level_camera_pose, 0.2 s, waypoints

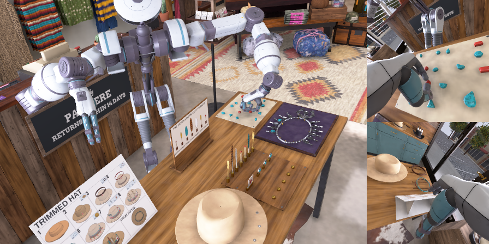R -418 678 1001, 0 100 0, 27 0 -96, 119, tips 21 -14 152, 30 130 154, 6 130 155. L 303 1057 1602, 0 100 0, 100 0 -10, 1, tips 24 -42 133, 27 -72 135, 9 -54 87. Base. Camera 1067, -6 56 83, 100 10 0
R396670500500600500527500404119t500500500i500500500m500500500 L576764650500600500600500490001t500500500i500500500m500500500 B500500500

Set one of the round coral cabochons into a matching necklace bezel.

L580758650500600500600500498000t500498499i500502499m500500498
